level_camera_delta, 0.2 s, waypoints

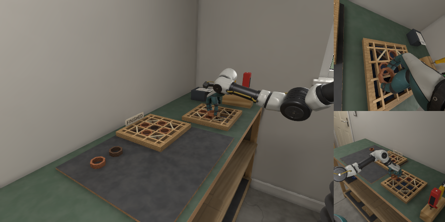R 240 398 999, 3 100 -5, -29 6 95, 48, tips 17 15 125, 21 78 126, 4 78 125, -10 40 66, -21 39 59. Base. Camera 469, -1 36 93, 100 2 0

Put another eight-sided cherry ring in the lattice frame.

R544500530493506501486t500515498i500493499m500493498r500500500l500500500 B500500500
